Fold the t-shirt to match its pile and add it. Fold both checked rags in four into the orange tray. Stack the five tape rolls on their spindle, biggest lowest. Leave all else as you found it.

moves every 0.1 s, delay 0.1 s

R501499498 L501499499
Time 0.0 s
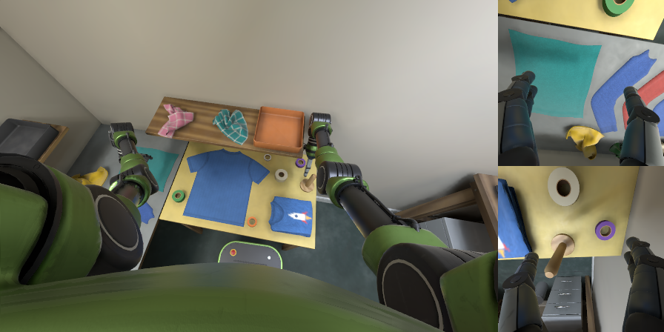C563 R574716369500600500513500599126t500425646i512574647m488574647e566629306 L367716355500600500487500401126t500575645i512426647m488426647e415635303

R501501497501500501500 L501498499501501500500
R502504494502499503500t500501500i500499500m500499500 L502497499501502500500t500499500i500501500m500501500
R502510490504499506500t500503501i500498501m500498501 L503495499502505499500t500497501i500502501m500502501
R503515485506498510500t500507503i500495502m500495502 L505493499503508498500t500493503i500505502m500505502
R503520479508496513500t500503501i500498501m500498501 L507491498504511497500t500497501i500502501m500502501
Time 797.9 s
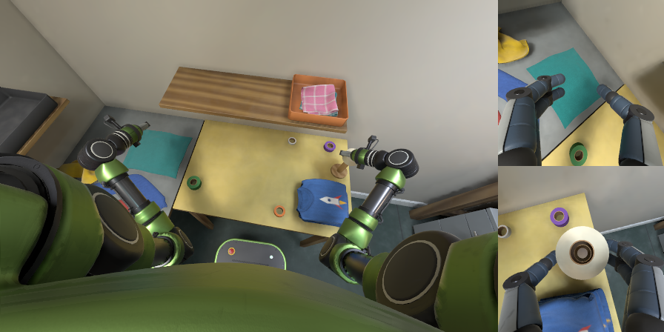C563 R615679356518585549594500466063t500461645i512542647m488541647e569653257 L392649368469571563578480560047t500533645i512469646m488468647e443654263

R500506499
R499506499
R499506499
R499507499
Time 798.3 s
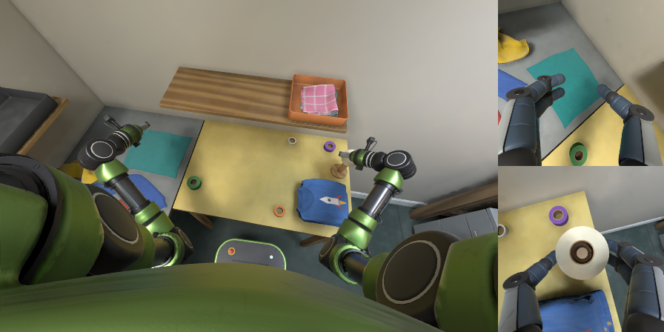C563 R614681356518585549594500466063t500461645i512542647m488541647e568653256 L392649368469571563578480560047t500533645i512469646m488468647e443654263

R500507499
R500507499
R500507499
R500506499
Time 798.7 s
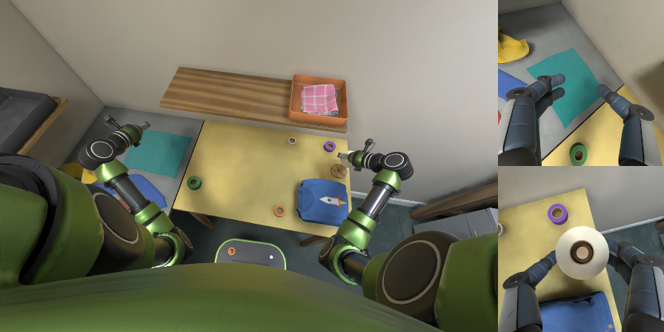C563 R614683356518585549594500466063t500461645i512542647m488541647e568653256 L392649368469571563578480560047t500533645i512469646m488468647e443654263

R500506499
R500506499
R500507499
R500507499
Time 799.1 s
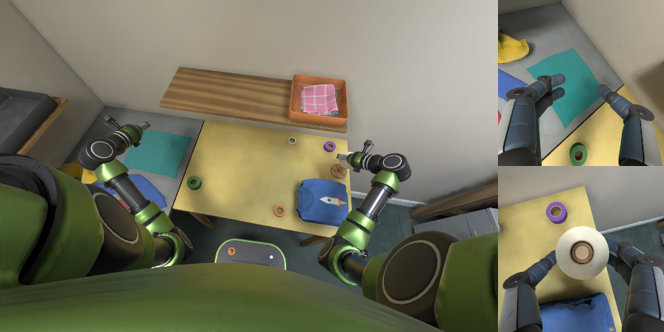C563 R615686356518585549594500466063t500461645i512542647m488541647e568653255 L392649368469571563578480560047t500533645i512469646m488468647e443654263

R500506499
R500506499
R500506499
R500507499
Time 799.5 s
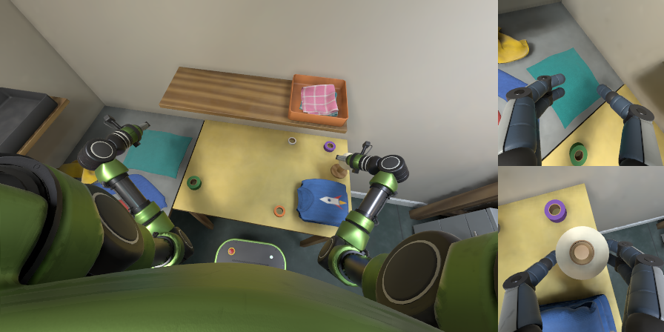C563 R615688356518585549594500466063t500461645i512542647m488541647e568653255 L392649368469571563578480560047t500533645i512469646m488468647e443654263

R500507499
R500507499
R500506499
R500506499
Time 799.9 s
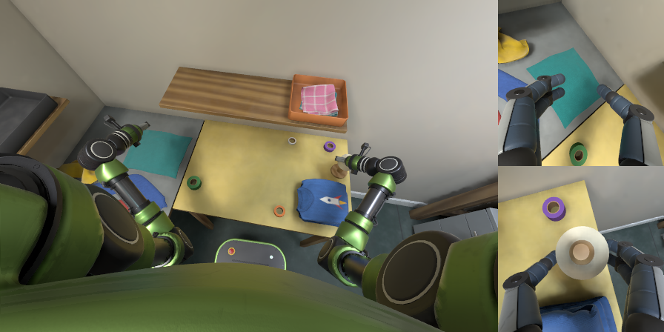C563 R615691356518585549594500466063t500461645i512542647m488541647e567653255 L392649368469571563578480560047t500533645i512469646m488468647e443654263

R500506499
R500506499
R500506499
R500507499
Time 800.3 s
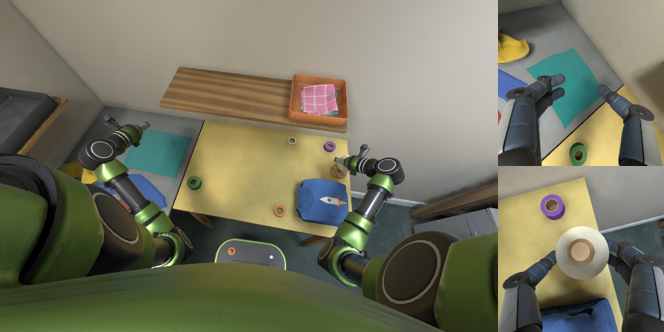C563 R613691351518585550594500466063t500461645i512542647m488541647e566652250 L390648362468571563577480561047t500533645i512469646m488468647e442653257

R499507499
R499507499
R500506499
R500506499
